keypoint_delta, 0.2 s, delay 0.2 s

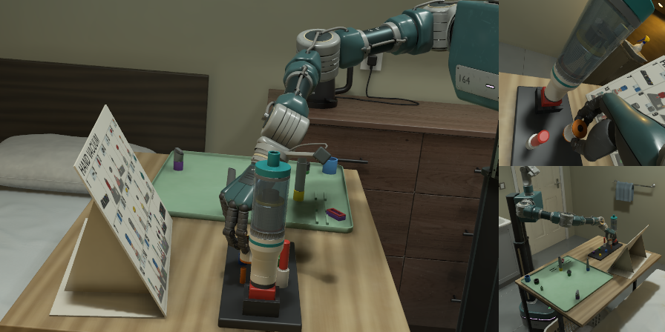R 34 517 1161, 1 100 0, -66 1 -76, 22, tips 15 26 124, 25 64 126, 6 61 125, -10 43 56, -22 41 51. Base. Camera 615, 2 31 95, 100 -7 0

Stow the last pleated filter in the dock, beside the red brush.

R496505497488500490507499513t504517495i497487495m501497499r500499501l500500500 B500500500
